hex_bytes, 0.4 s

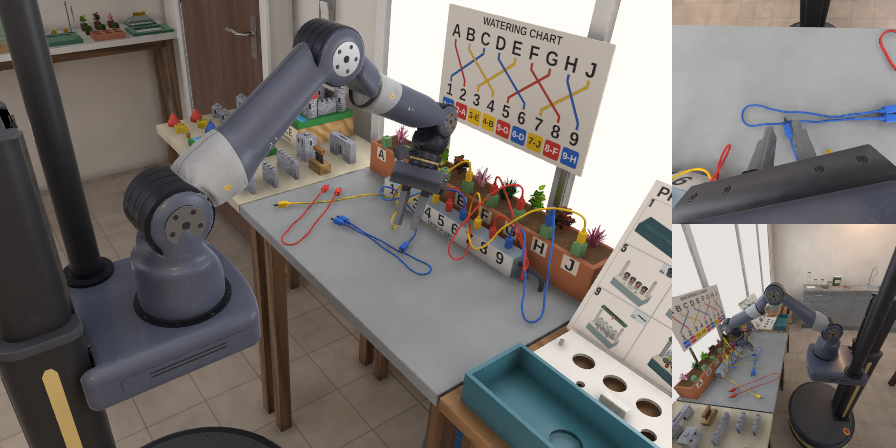R 160 643 1048, -25 88 -40, -85 0 53, 26. Base. Camera 1532, 1 53 85, 100 -1 0

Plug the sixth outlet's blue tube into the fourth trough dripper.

6BF7F89CC7698E68F8C3F800800800
